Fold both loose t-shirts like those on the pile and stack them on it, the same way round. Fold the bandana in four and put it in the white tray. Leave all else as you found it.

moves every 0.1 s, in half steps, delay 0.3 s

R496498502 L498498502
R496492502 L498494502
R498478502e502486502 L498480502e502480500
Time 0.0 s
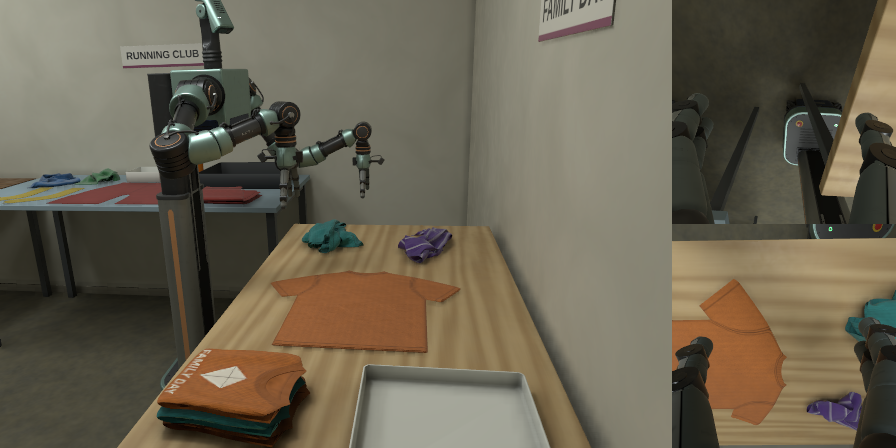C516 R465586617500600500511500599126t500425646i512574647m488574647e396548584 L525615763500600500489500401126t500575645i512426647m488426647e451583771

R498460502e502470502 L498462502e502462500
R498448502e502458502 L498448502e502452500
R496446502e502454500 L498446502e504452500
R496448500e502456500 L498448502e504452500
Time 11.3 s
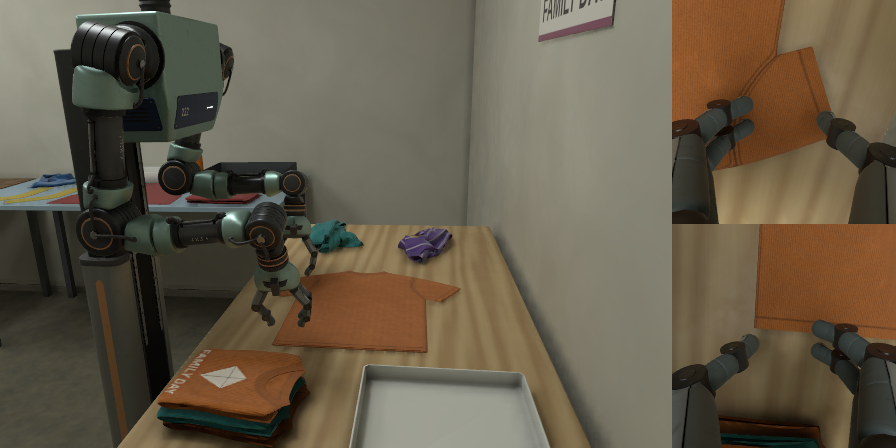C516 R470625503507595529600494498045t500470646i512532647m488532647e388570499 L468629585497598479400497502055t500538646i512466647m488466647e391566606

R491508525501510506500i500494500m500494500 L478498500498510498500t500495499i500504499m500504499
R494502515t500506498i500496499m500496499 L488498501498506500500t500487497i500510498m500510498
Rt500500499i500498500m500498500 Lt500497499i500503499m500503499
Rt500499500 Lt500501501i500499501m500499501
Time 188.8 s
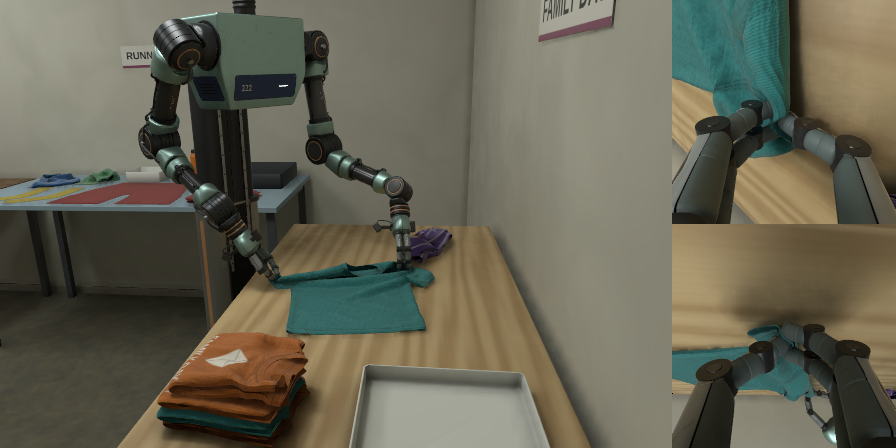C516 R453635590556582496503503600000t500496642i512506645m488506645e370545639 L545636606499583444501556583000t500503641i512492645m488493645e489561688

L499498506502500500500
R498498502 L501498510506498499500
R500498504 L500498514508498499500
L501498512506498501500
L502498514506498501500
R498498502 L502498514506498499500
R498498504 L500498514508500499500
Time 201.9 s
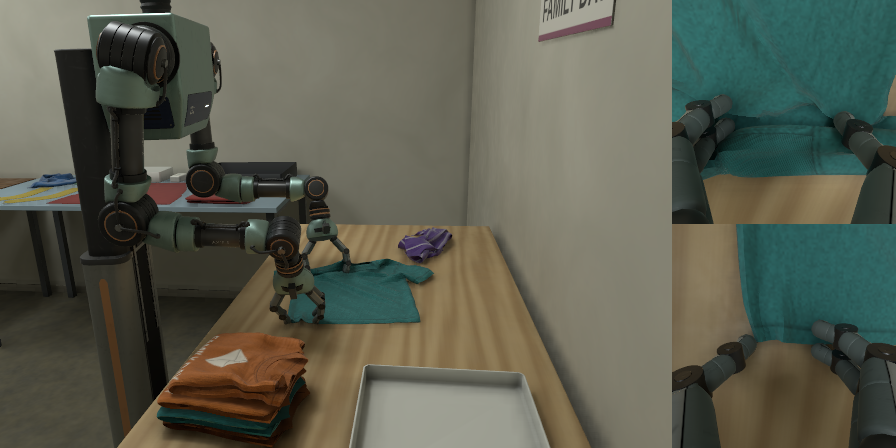C516 R476637529508593534600491501049t500466645i512532647m488533647e393569509 L490636602510594468402504482091t500555646i512446647m488446647e406571620

L492500535512500503500
Rt500498501 L492500535512500503500
L493498531512500503500
L495498530512500503500
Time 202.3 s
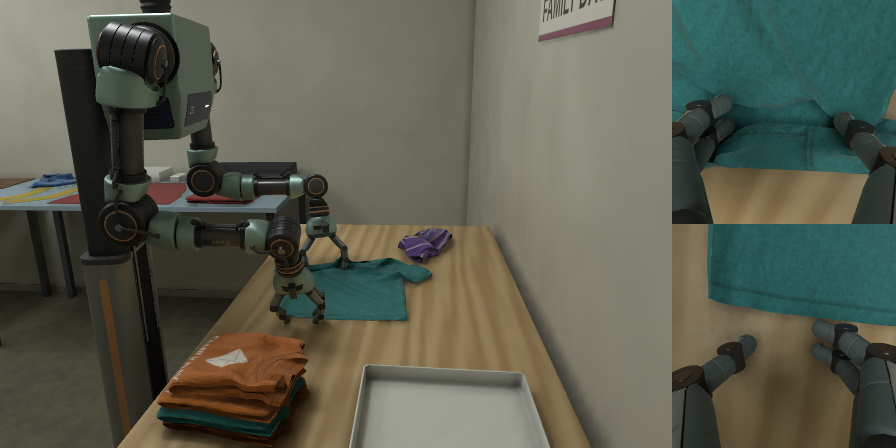C516 R476637529508593534600491501049t500466645i512532647m488533647e393569509 L489636610508597477402504482091t500555645i512446647m488446647e406571623

L495500530510500503500
L495500530510500503500
L493496525508500503500t500499501
L496484516t500495501i500503500m500503500
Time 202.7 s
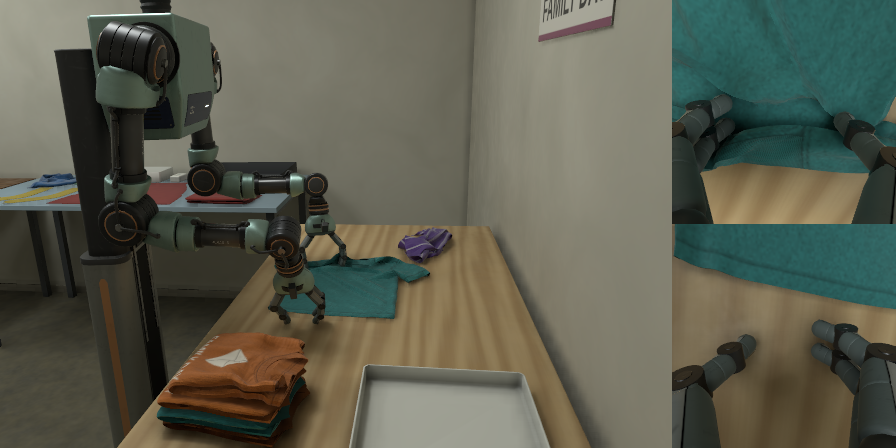C516 R477637529508594534600491501050t500466646i512532647m488533647e393569509 L488636617505599485402503482091t500555645i512446647m488446647e406571625

Rt500499500 L497470510498502500500t500490500i500507500m500507500
L497464506494504499500t500483499i500513500m500513500
L498462504494504501500t500476498i500518500m500519500
L500464504494504501500t500482498i500515499m500515499
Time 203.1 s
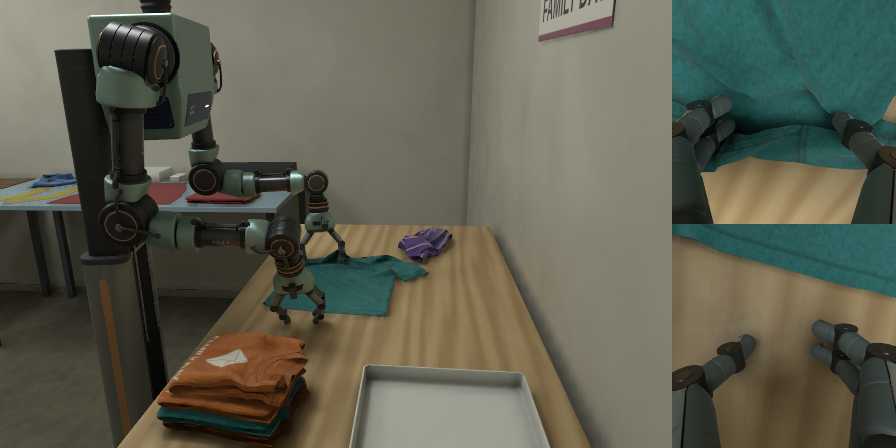C516 R477637529508594534600491501050t500466646i512532647m488533647e393569509 L487635622504599489402502482088t500552646i512447647m488447647e406570628

L500462504492504501500t500490499i500509499m500509499
L497462506492504501500t500502500i500500499m500499500
L498464504494504501500t500513502i500491501m500491501
L498478502t500519502i500487501m500487501
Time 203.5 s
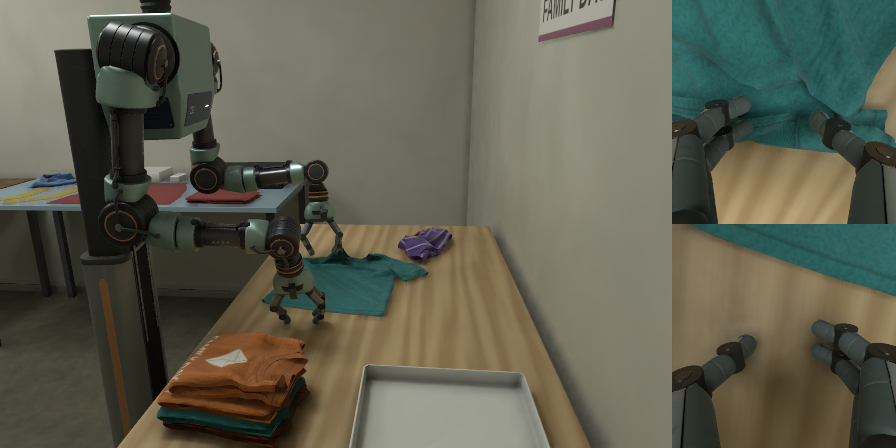C516 R477637529509594534600490501050t500466645i512532647m488533647e393569509 L487627623503599484401501485048t500530644i512465646m488465646e406570632

Lt500516501i500488501m500489500
Li500493500
hold
hold
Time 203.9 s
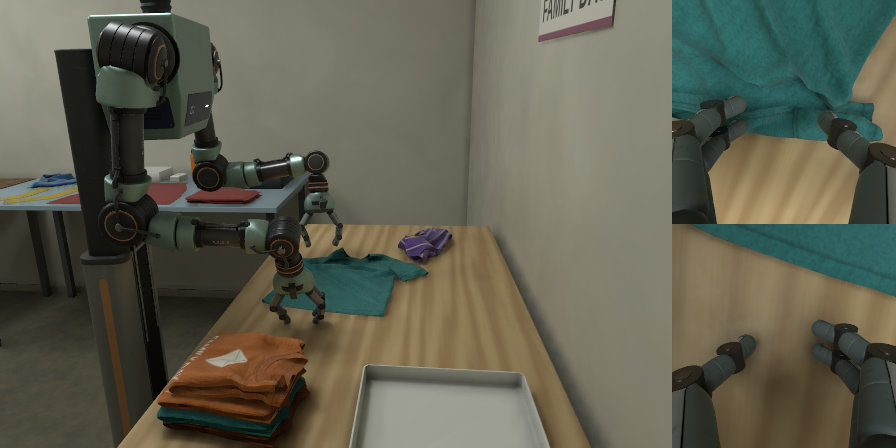C516 R477637529509594534600490501050t500466645i512532647m488533647e393569509 L487622623502598481401500487069t500543646i512457647m488457647e406569637

R498490502504502498500t500495500i500504500m500503500 L502498496t500503500i500497500m500497500
R499478506508504497500t500493500i500505500m500504500 L507500493504502498500t500504500i500496500m500496500
R503472508510504497500i500506500m500506500 L507500491506504499500t500504500m500496500
R503478508510504499500t500497500 L507500491t500503500i500497500m500496500
R505486511512506499500t500496500i500506500m500506500 L507500493504504500500t500504500i500496500m500496500
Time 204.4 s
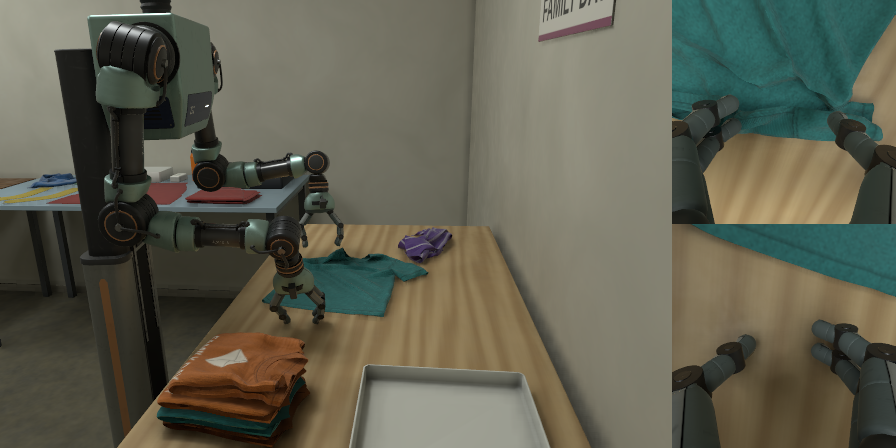C516 R476636529509593535600490501051t500465646i512533647m488533647e393569509 L487622623502598481401500487080t500549646i512452647m488452647e406569637

R506494515512508497500 L505504494504504500500
R510498521514508498500t500495500i500506500m500506500 L505504492506504501500t500504500i500496500m500496500
R513500528514506498500m500504500 L505504494506502499500
R515500530514506500500t500494500i500506500m500506500 L505504494504504498500t500504500i500496500m500496500
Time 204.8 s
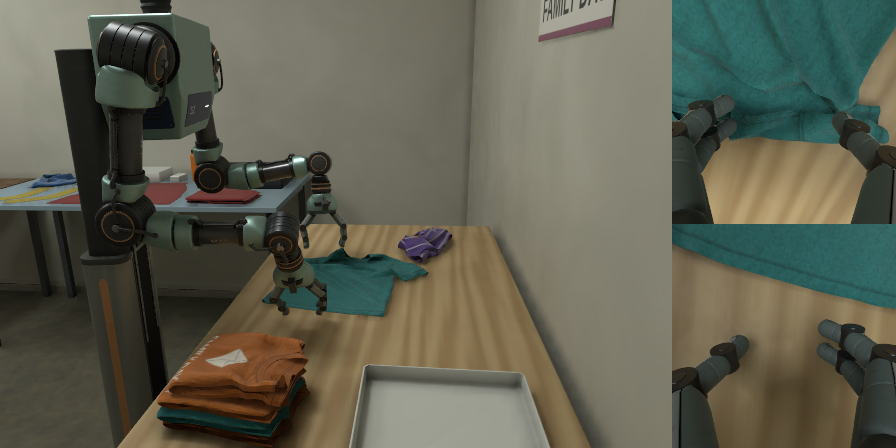C516 R478632532511590542599490496062t500459645i512539647m488539647e392569508 L489622622502599484401500490089t500553646i512448647m488448647e408570633

R517498532514508500500t500496500i500504500m500504500 L505506494504504500500m500497500
R516498534514508500500t500494500i500507500m500507500 L505508494504504500500t500505500i500495500m500495500
R518498536514508498500t500497500i500504500m500504500 L503508494506502499500
R518500536512506497500t500494500i500507500m500507500 L500508496506502499500t500505500i500495500m500495500
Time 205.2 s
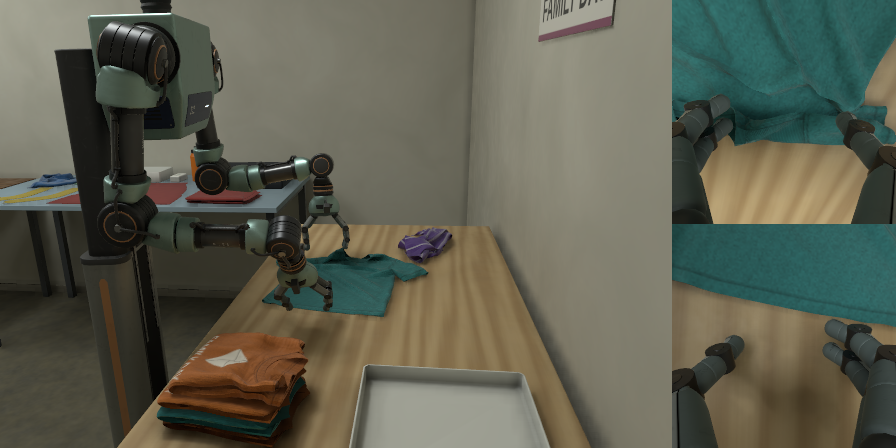C516 R480632537514586550599489490073t500454645i512545647m488544647e394569508 L490623621502599487400501492096t500557646i512444647m488444647e410570629

R516500536514506498500t500497500i500503500m500503500 L500508496504504500500
R515500532514506500500t500493500i500506500m500507500 L502508498504504500500t500504500i500496500m500496500
R515498530514508500500t500497500i500502500m500502500 L502508496504504498500i500497499
R513498526514508500500t500493500i500507500m500507500 L500508496504502498500t500504500i500496500m500496500
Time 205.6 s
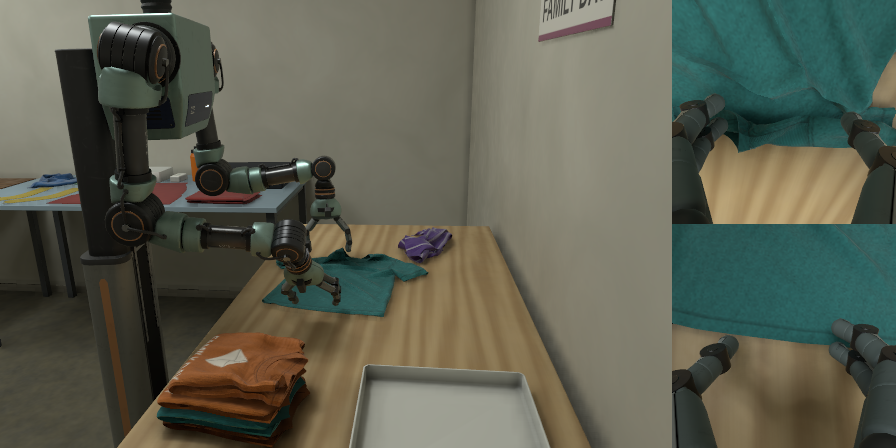C516 R485632545518580557598490484084t500449646i512550647m488550647e396569511 L491625620501600491400501494106t500562646i512439647m488439647e411571625

R508500519514508498500t500498500i500503500m500502500 L498508498504502500500
R504500515514508498500t500493500i500508500m500508500 L498510500504502500500i500498500
R501500508512506497500 L498510500
R500502504508504499500t500495500 L498512500
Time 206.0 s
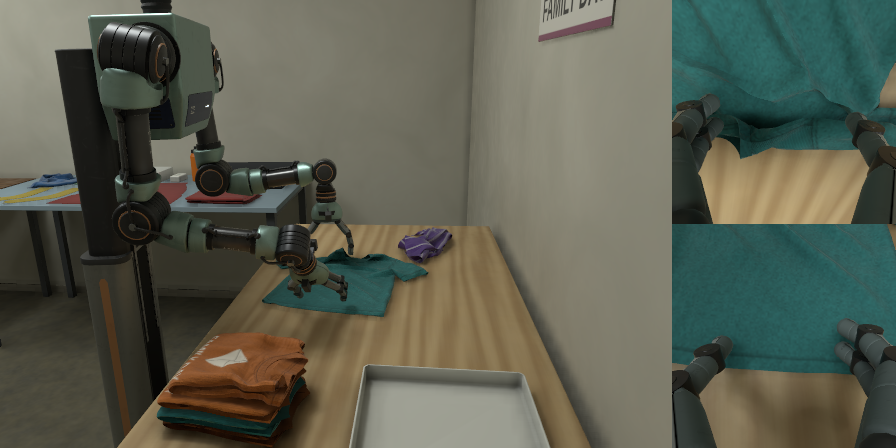C516 R488632551521575563597491479094t500444646i512555647m488555647e398569513 L492627619501600493400501497113t500566646i512436647m488435647e411571623

R500506500 L498516500
R498512500 L498518500
R498516500 L498518500
R498520500 L498518500
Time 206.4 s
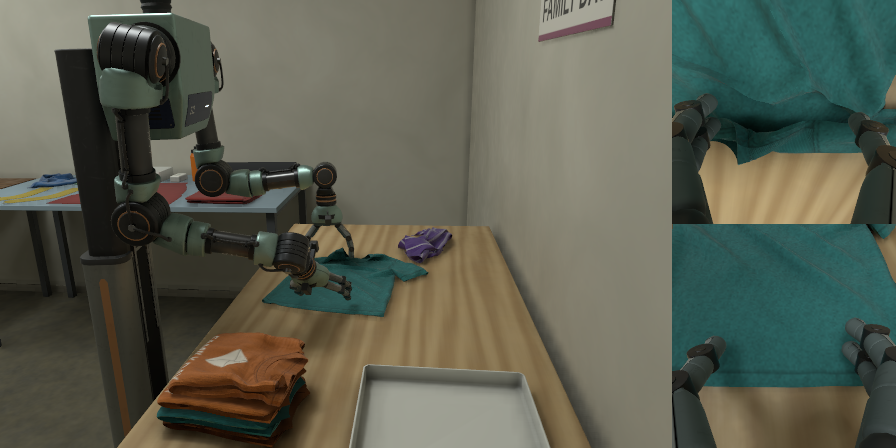C516 R489632554525568569596492473108t500437646i512562647m488562647e398569512 L492630619501600495400501498118t500569646i512433647m488433647e412571622

R498520498 L498518500
R503512494498498500500 L500510502
R507504491 L501502506
R510502485498496500500 L501498508
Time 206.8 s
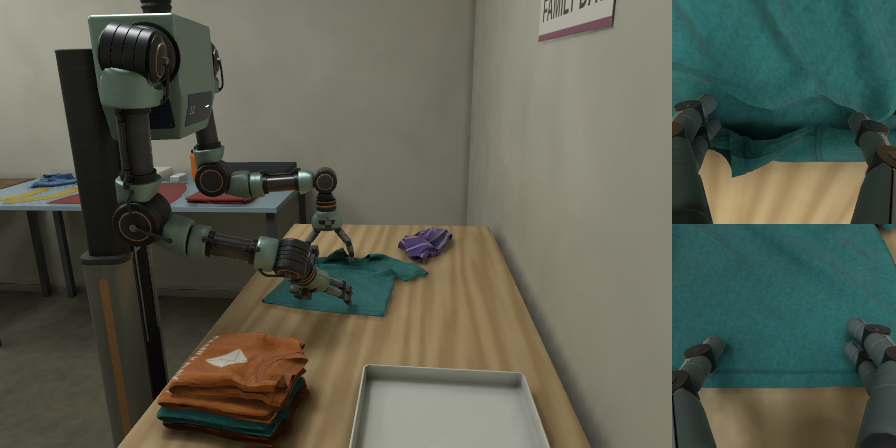C516 R489636554525568569596492473110t500436646i512563647m488563647e399570512 L492634619501600495400501498118t500569646i512433647m488433647e412571622

R510502481498496500500 L501498510
R512500479498494500500 L501498510
R512500479496494500500t500502500 L501498510
R513500477496494500500 L501498512
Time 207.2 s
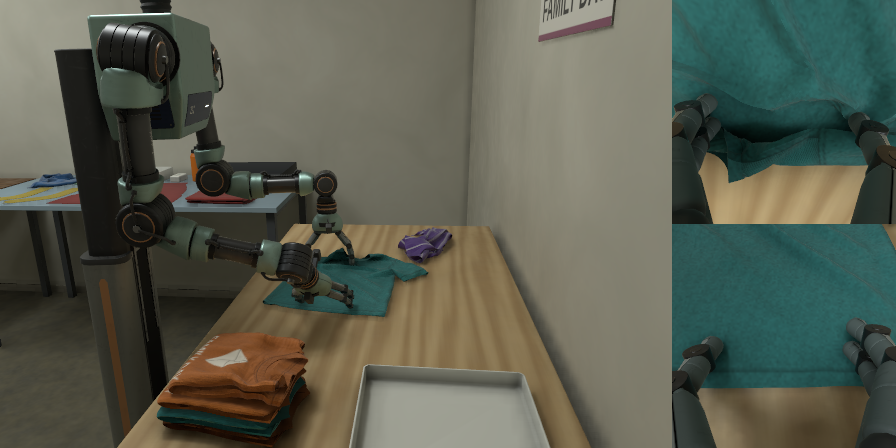C516 R490637553524568569596493473111t500435645i512563647m488563647e402570510 L492636620501600495400501498118t500569646i512433647m488433647e412571622

R514500477496494500500m500500499 L500498514
R514500477498494500500 L500498514
R517500476498494500500 L500498514
R517500474496494500500 L501498512
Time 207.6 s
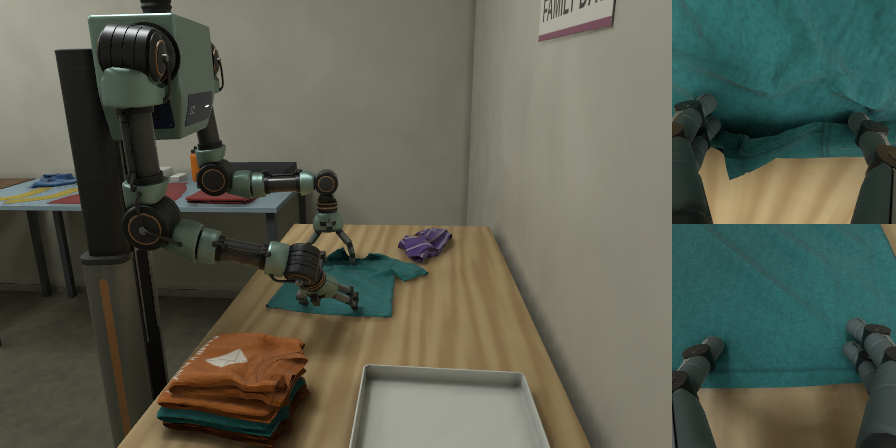C516 R493637548521569569597493478110t500436645i512563647m488563647e406571506 L492636623501600495400501498118t500569646i512433647m488433647e413571625

R517500474496494500500m500501500 L500498514
R517500474496494500500 L500498514
R517500474496494500500 L502500514
R517500474496492498500t500502501 L502500514
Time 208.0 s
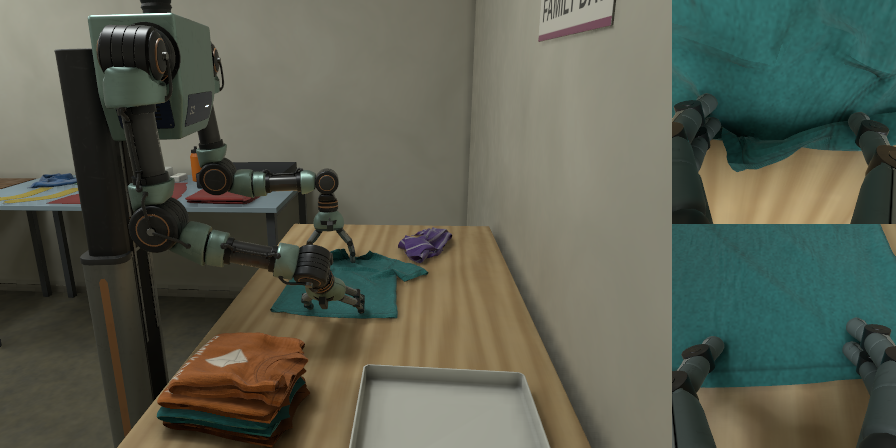C516 R497637543518571569598493482110t500436645i512563647m488562646e411571503 L493636626501600495400501498118t500569646i512433647m488433647e413570628

R517500474498492498500 L500498516
R517500476498494500500 L500498514
R517500476496494500500 L500498514
R517500476496494498500 L502498514
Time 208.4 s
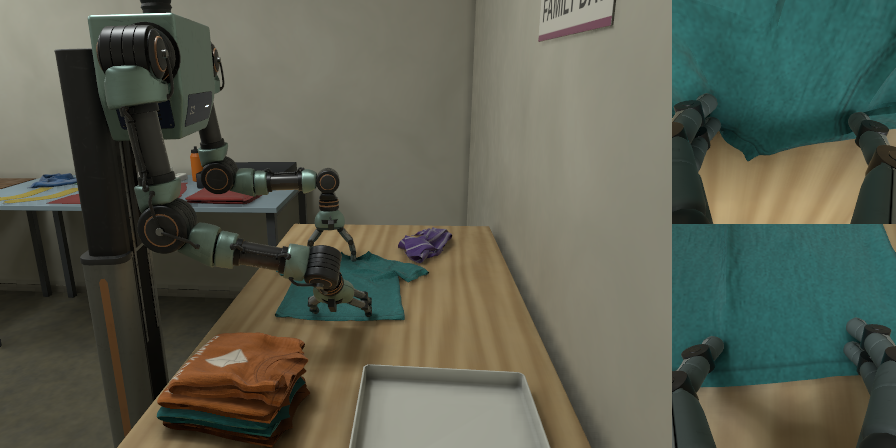C516 R501637538514572568599493486111t500435645i512563647m488563646e417570499 L494636629501600495400501498118t500569646i512433647m488433647e414570630

R515500475496494498500 L502498514
R513502477496494500500 L501498512
R512502479498494500500 L501498510
R512500481498496498500 L501498510
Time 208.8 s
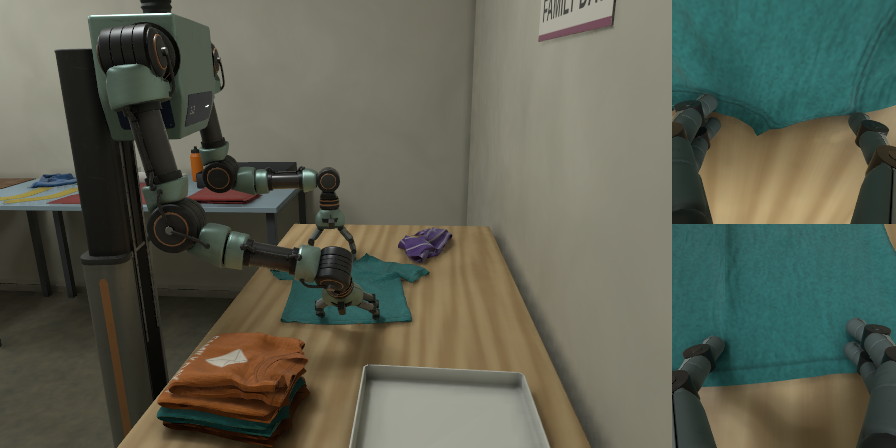C516 R504637533511573567599493491110t500436646i512563647m488563646e422569496 L494636632501600495400501498118t500569646i512433647m488433647e414570633

R512500483498496498500 L501498508
R510500485496496498500m500499501 L499498508
R507502487496496498500 L499496508t500499500i500499500
R503502490 L499484506t500495501i500503501m500503501
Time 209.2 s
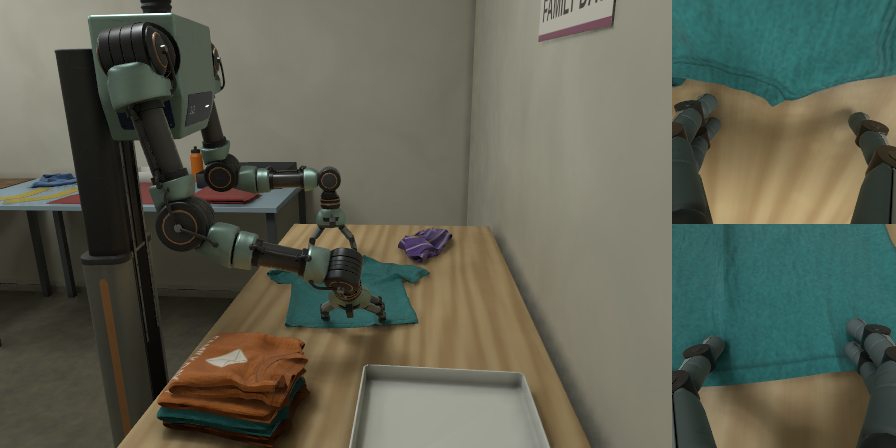C516 R507637529509574567600494494110t500436646i512563647m488563646e427568494 L495636635501600495400501498118t500569646i512433647m488433647e415569635

L500470504t500497500i500502500m500503500
L498464502t500495501i500504501m500504501
Rm500500499 L498462502t500488502i500509502m500509502
L500462502t500499499i500500499m500500499
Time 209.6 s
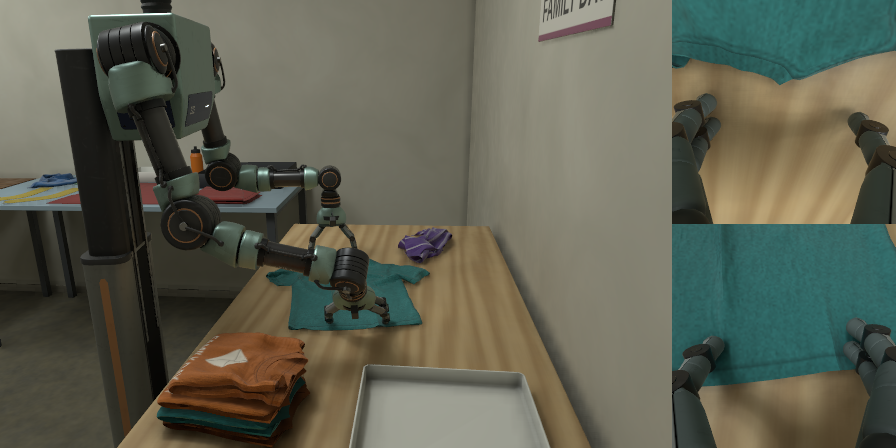C516 R509637527507575566600494496110t500436646i512563647m488563647e430567493 L495635636501600495400501498118t500568646i512433647m488433647e415569637

L500462504t500496500i500504500m500504500
L500462502t500504498i500497498m500498498
Rt500502500 L500464502t500498500i500502500m500502500
L500478502t500487501i500510501m500510501
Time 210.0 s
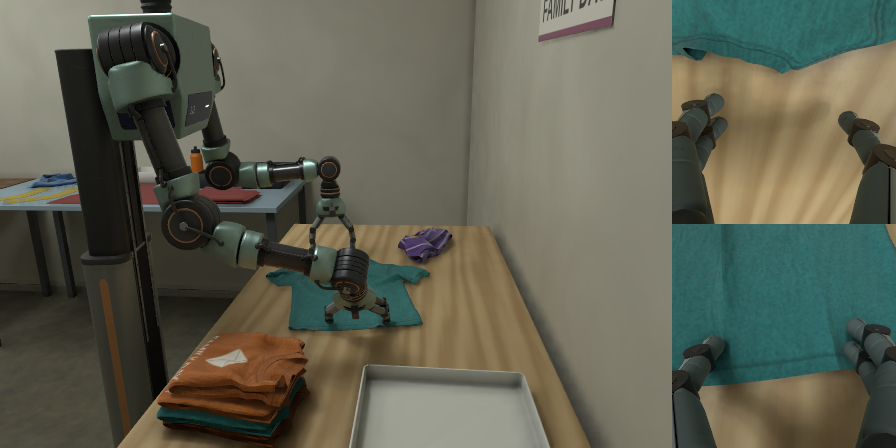C516 R509637527507575566600494496110t500436646i512563647m488563646e430567492 L495627637501600495400501498102t500558647i512440648m488440648e414568639

Lt500498500i500501500m500501500
Lt500504499i500499499m500498499
L498498498
R498498500t500504500i500497499m500497500 L495498493t500502499i500500499m500500499
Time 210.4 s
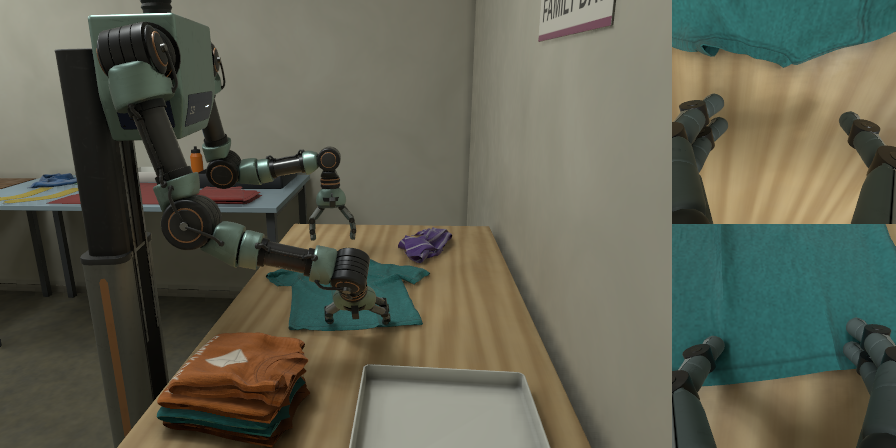C516 R509637527507575566600494496110t500436645i512563647m488563646e430567492 L495621638501600495400501498100t500558647i512441648m488441647e415568641

R496488500498498498500t500508502i500496501m500493502 L471498473496500498500t500495500i500503500m500504500
R496474502496498498500t500516502i500489502m500486502 L447500450492500497500t500496500i500502500m500503500
R494470501494500499500t500525501i500482502m500479502 L432502438490502497500t500497500i500502500m500502500
R488476503494500499500t500526499i500480501m500479500 L434502441490502497500t500490501i500508501m500508501
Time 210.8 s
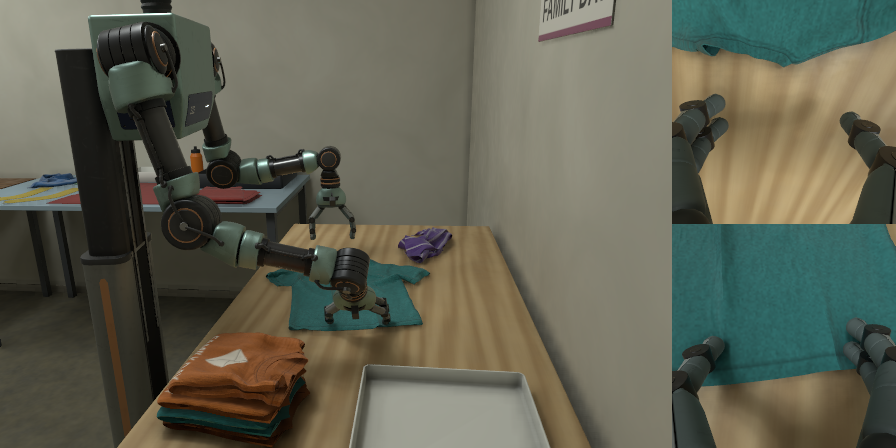C516 R509637527507575566600494496109t500437645i512562647m488562646e430567492 L495621637501600495400501498103t500561646i512441647m488440647e415568641

R486486502492500499500t500521497i500483499m500483499 L436504441490500497500t500498500i500504500m500505500
R482492502490500499500t500486499i500505498m500508499 L440506443490500497500t500499500i500504500m500504500
R472498503488500499500t500482500i500507498m500510499 L443506446490500497500t500501499i500503499m500503499
R462498502488500499500t500485500 L445506448490502499500t500495499i500503499m500504499
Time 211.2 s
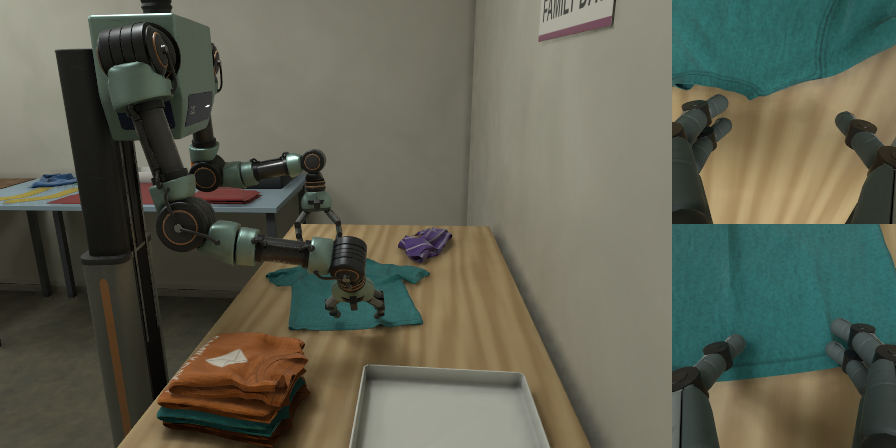C516 R508632527507578563600493497068t500460647i512546649m488543648e427568493 L483621626503599489400503499093t500555646i512444647m488445647e402569635

R451498503490500501500 L449506452490502499500t500496500i500504500m500504500
R445496502490500501500t500503499i500498500m500498500 L450508456490502497500t500494500i500505500m500505500
R441498504488498501500t500506500i500495500m500496500 L454508459490500497500t500498500i500505500m500506500
R437498503488498499500t500504500i500497500m500497500 L458510461490500497500t500494500i500505500
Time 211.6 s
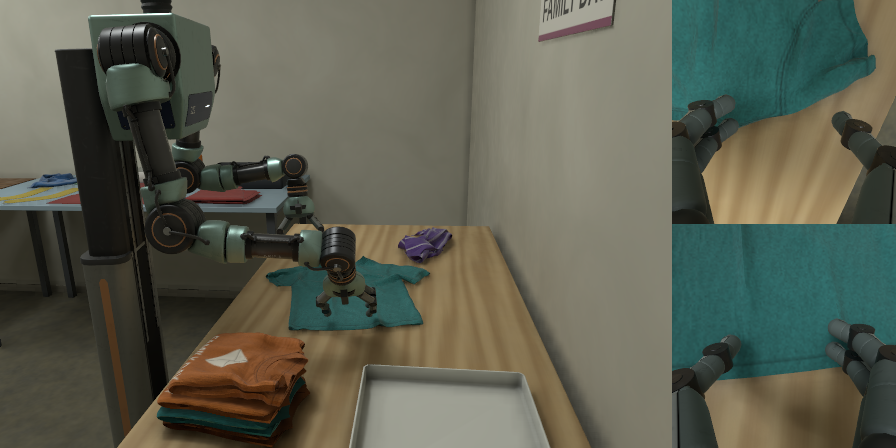C516 R504632527508582557600492498078t500452646i512547647m488546647e420570495 L473622616505598483400505498086t500553646i512449647m488450647e389568626

R439498504490500499500t500504500i500496500m500496500 L463510466490502497500t500492500i500505500m500505500
R439498504490500499500i500495500m500495500 L467510470490502497500t500491500i500505500m500505500
R443498504488500501500 L471510473490500497500t500492500i500505500m500505500
R447498504488500501500t500504500i500495500m500495500 L474510477490500497500t500496500i500509500m500505500
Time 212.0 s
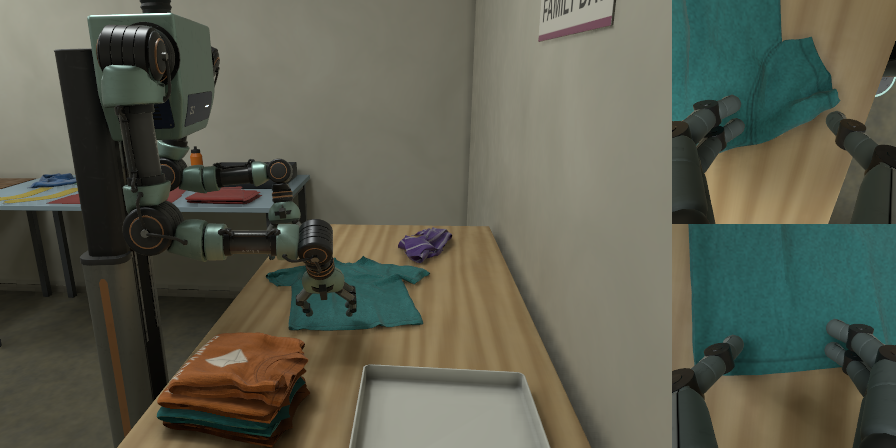C516 R493632527508586550600492499074t500454646i512545647m488546647e408571498 L463624606507597477400507499076t500547646i512454646m488456646e379565618

R453498503488500501500t500505500i500495500m500495500 L478510484490502497500t500495500i500505500m500505500
R462498502490498499500i500495500m500495500 L483510486490502497500t500495500i500508500m500505500
R474500503490498499500t500505500i500495500m500495500 L487512491490500497500t500495500m500505500
R484500502490500499500t500505500i500496500m500495500 L492512495492500497500t500495500i500505500m500505500
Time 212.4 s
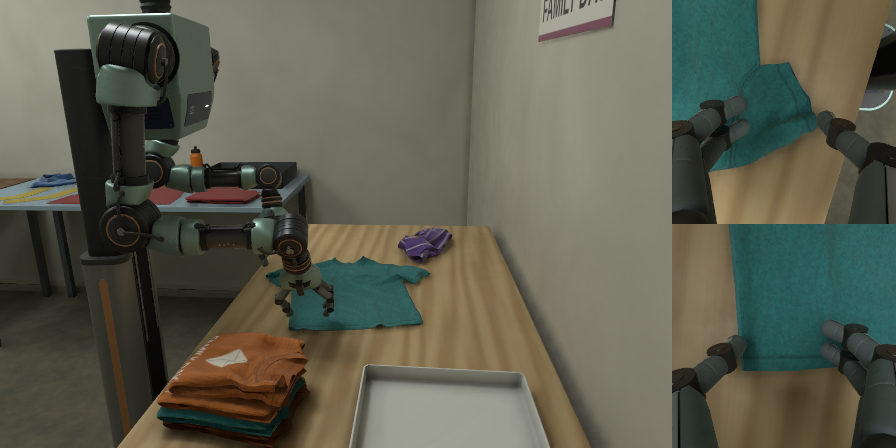C516 R479631528508590542600491499066t500457646i512540647m488541647e396570503 L456627599509595469400509499059t500538646i512461647m488461646e372562614

R490502501t500503500m500498500 L496512500494500499500i500505500m500505500
R496502500496500500500t500511498i500491499m500491499 L498514500i500502500m500501500
R500506500t500504499i500497499m500497499 L500516500t500491498i500507499m500506499
R500510500t500500501i500501500m500499500 L500516498t500499500i500501500m500502500
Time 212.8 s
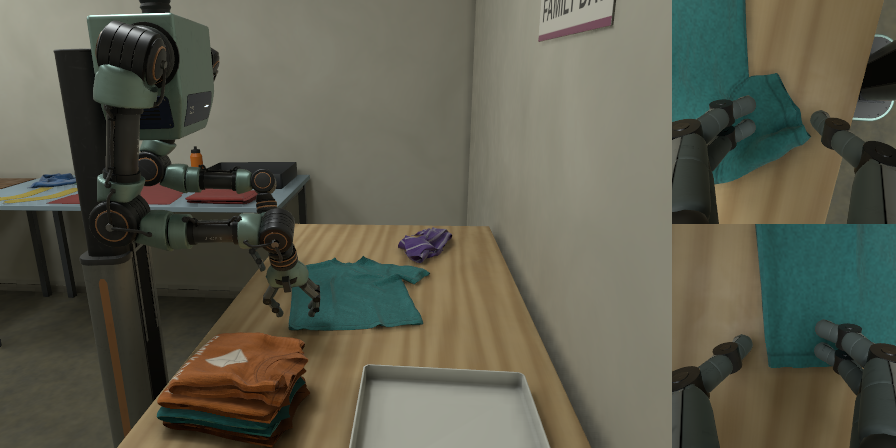C516 R473632528508593536600491501055t500463646i512535647m488535647e389568508 L454629597511592463401511499048t500532646i512468647m488467646e369561616

R500514500t500496501i500503501 L500516500t500501500
R498516500m500503501 L500518500
R500516500i500501500 L500518500
R500516500m500501500 L498518500
